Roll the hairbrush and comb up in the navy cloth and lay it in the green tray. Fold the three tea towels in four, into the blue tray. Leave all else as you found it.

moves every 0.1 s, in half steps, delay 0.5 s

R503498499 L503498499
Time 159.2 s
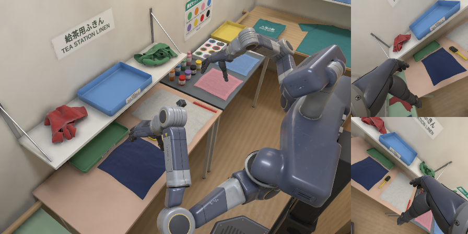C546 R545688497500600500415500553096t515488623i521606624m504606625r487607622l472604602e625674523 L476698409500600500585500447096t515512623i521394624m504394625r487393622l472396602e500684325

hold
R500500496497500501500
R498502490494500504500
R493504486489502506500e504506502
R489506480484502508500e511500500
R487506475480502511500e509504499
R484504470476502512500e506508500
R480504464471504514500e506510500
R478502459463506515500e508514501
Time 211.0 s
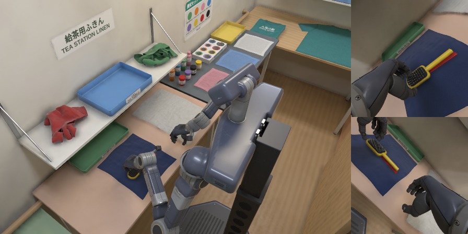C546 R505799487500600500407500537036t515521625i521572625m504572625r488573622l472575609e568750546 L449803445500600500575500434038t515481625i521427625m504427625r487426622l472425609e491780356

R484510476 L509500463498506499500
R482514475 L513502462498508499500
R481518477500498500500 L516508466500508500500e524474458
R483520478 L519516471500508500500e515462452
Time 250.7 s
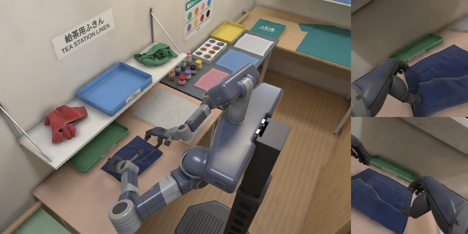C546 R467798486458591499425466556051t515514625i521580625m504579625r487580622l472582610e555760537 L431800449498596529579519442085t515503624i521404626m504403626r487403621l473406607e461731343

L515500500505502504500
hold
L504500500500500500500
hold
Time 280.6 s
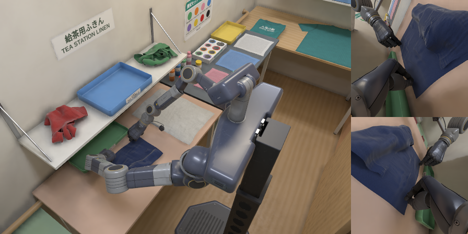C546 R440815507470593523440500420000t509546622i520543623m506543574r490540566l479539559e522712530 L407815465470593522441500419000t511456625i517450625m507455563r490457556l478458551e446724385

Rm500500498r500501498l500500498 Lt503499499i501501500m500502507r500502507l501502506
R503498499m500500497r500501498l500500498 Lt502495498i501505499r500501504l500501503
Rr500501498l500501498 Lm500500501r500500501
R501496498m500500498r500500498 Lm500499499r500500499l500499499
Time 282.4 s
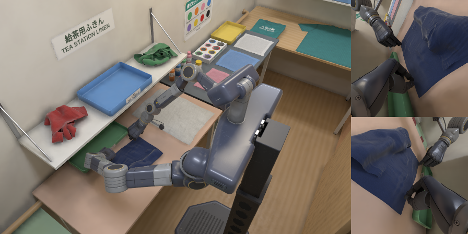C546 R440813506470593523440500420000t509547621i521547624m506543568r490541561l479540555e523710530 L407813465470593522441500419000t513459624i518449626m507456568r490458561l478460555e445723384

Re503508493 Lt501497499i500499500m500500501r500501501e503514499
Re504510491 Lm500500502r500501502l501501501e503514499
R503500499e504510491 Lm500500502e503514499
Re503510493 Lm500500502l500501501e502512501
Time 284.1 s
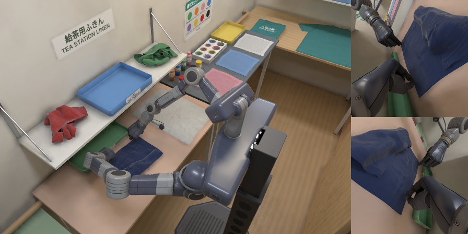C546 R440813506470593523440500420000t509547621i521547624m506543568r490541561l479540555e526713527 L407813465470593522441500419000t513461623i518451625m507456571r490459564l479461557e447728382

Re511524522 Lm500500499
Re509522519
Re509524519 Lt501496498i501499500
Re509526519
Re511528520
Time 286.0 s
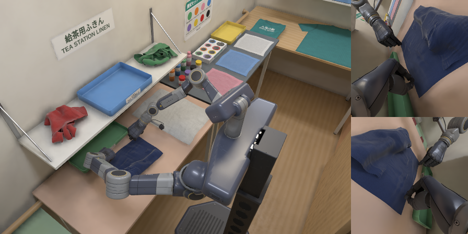C546 R440813507471593522440500420000t510545622i521548625m506543568r490541561l479540555e533725537 L407813465470593521441500419000t513461623i519451625m507456569r490459561l478459555e447728382

R500498506491500485500i498499500r500499501l500499501 L497498497488500487500t501499501r500501501e496526537
R501498507491500485500 L496498498488500487500t501498500
R501500507488500487500t501500501i499499499 L496500498491500485500i500501500r500501501
R501500507488500487500l501500501 L497500497491500485500
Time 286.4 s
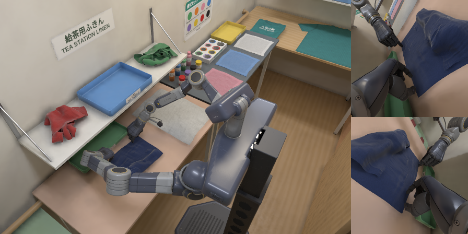C546 R440813508481597514440500420019t512523623i518571626m506543574r490541565l478540558e532729537 L406813465481597515442501419022t514479623i516427627m507456574r490459564l478461559e446731387

R501500507492500488500t501501501 L499498497490500487500
R503498503493500491500i499500500 L501498498493500491500t500499500
R504498502494500493500t501501500 L501498498496500494500i499501499
R502498501497500497500 L503498499497500497500
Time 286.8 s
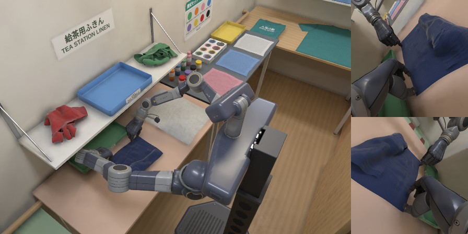C546 R440813509490599508440500420018t514523623i516570626m506543574r490540566l478539559e529732536 L405813464490599507442500419020t514478624i516429626m507456574r490459565l478461559e446736395

hold
hold
L503498497
hold
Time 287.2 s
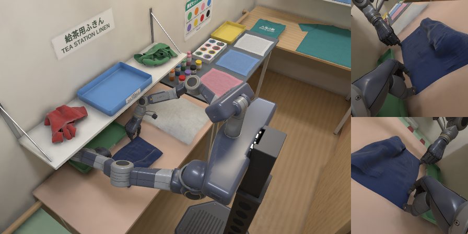C546 R441814510498600501440500420017t514524624i516569626m507543574r490540566l479539560e527735534 L404813463499600502442501419019t515477624i516429626m507456574r490460566l478461559e447741402

hold
R502502501 L503502499
R502506501501500498500 L504508500
R501510498 L505510498498500499500
R501508498 L505508498
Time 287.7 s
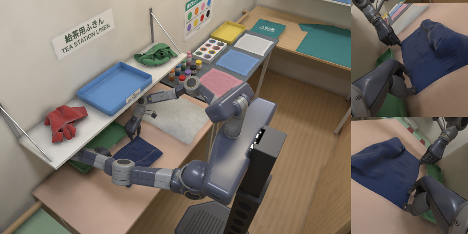C546 R441814510499600500440500420017t515524624i515569626m507543574r490540566l479539560e526735534 L404813463500600501442500419018t515476624i515430625m507456574r490460566l478461559e447741403

R503504499
L504500500499500502500
hold
hold
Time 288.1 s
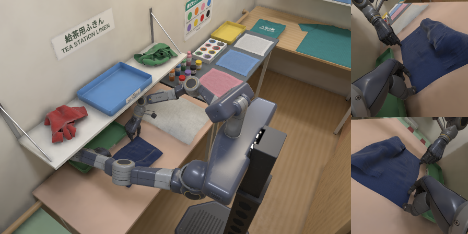C546 R440815510500600500440500420017t515524624i515569626m507543574r490540566l479539560e526736534 L404815463500600500442500419018t515476624i515430625m507456574r490460566l478461559e447743404

hold
hold
L505498498
hold
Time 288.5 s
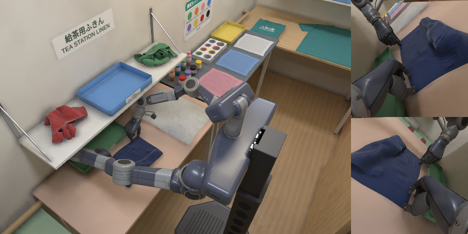C546 R441816510500600500440500420017t515524624i515569626m507543574r490540566l479539560e525737533 L404816463500600499442499419018t515476624i515430625m507456574r490460566l478461559e447743404

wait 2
R503500499 L505500498
R503502499 L505502498
R502504501 L505504498
R502506501 Li500500501
Lt501496500i501503500
Lt501490498i501509498m500500497r500500497l501499498
L503506499t500500501i500499500m500500501r501500500l501500500
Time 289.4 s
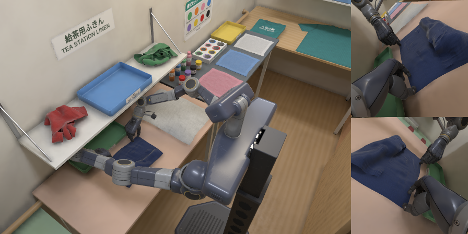C546 R440816510500600500440500420017t515524624i515569626m507543574r490540566l479539560e525737533 L404816463500600500442500419018t515476624i515431625m507456574r490460566l478461559e447743404

Lt500503501r500500501l500500501
Ri499500500 L502504496
Lt500505500i500497501
Li500497501
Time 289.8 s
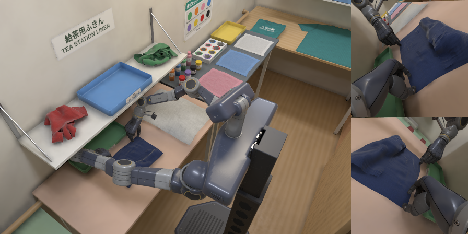C546 R440816510500600500440500420017t515524624i515569625m507543574r490540566l479539560e525737533 L405816463500600500442500419013t515472624i515433625m507456573r490460565l479461559e447743404

Lt500505500i500496501
Lt500501500
hold
Lt500499500
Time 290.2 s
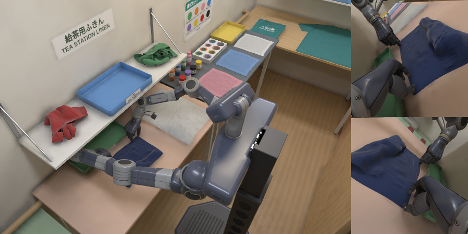C546 R440816510500600500440500420017t515524624i515569625m507543574r490540566l479539560e525737533 L404816463500600500442500419015t515474624i515432625m507456575r490460566l478461560e447743404

Ri500501500
Li499496501
R503504499t500504500i500495500 L504504500
R502504496i500496500 L506504502
R500506496t500504500i500495500 L507504505
R500506496t500504500i501495500 L507504505
R500506496t500504500i501495500 L507504503
R500506496t500504500i501495500 L509504504
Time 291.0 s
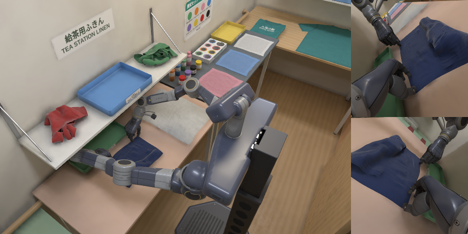C546 R440816510500600500440500420017t515525624i515569625m507543574r490540566l479539560e525737533 L404816463500600500442500419018t515476624i515431625m507456575r490460566l478461560e447743404

R502506496t500504500i500495500 L507504505
R502506496t500505500i500495500 L507502505
R500506496t500506500i501494500 L507502505
R500506496t500502500i501493500 L507504503i500498500
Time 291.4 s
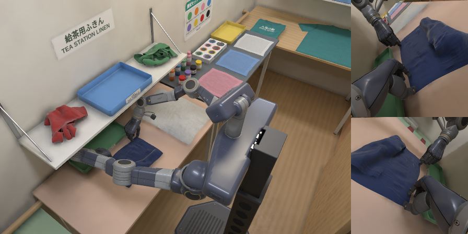C546 R439816509500600500440500420008t515530624i515563625m507543574r490540566l479539560e524737533 L405816464500600500442500419018t515476624i515430626m507456575r490460566l478461560e447743404

R500506494t500502499i501492499 L506504502i500499500
R502506496i501491499
Ri501493498
L504502500
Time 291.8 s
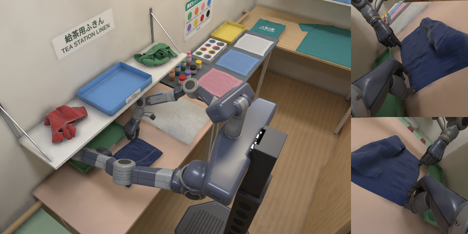C546 R439816509500600500440500420006t515530625i516559626m507543574r490540566l479539560e524737532 L406816465500600500442500419018t515476624i515429626m507456575r490460566l478461560e447742404

Rt501512497i502491497l500500499 Li500499500
Rt502522493i503486493m500500497r500500497l500500497
Rt503528489i504480488 Li500499500
R503504499t503526490i504479488m500500497r500500497l501500497
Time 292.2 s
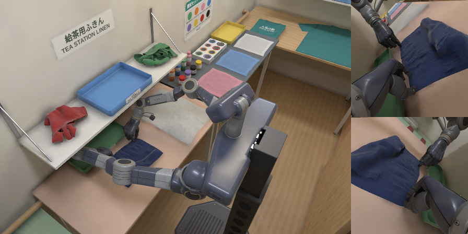C546 R439816508500600500440500420002t515531625i516552626m507543574r490540566l479539560e523737532 L406816465500600500442500419018t515476624i515430625m507456575r490460566l478461560e447742404

R503504499m500500497r500500497l501500498 Li499500501
Rm500500497l500500498
Rm500500497r500500497l500500498
Rm500500497r499500497l500500498
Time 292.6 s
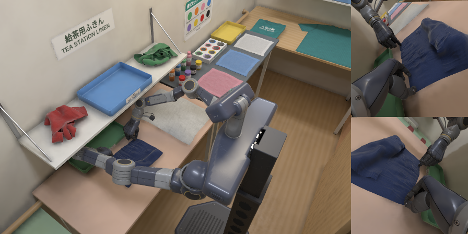C546 R439816508500600500440501420000t514536624i518545623m507543572r490540564l479539558e523737532 L406816466500600500442500419018t515476624i515430625m507456575r490460566l478461560e447742404

Rm500500497l500501498 Li500499500
Rm500500497r500501498l500501498 L503504499
Rl500501498
Rm500501498r500501499 Li500499499
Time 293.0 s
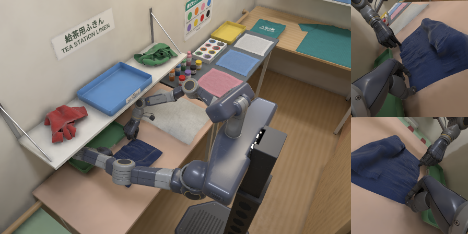C546 R439816508500600500440500420000t512538623i518545624m507543568r491540560l479539555e523737532 L406816466500600500442500419018t515476624i515431626m507456575r490460566l478461560e447742404

Rr499501499l500501499
Rm500501499l500501499
Rr500501499
Rr500502499
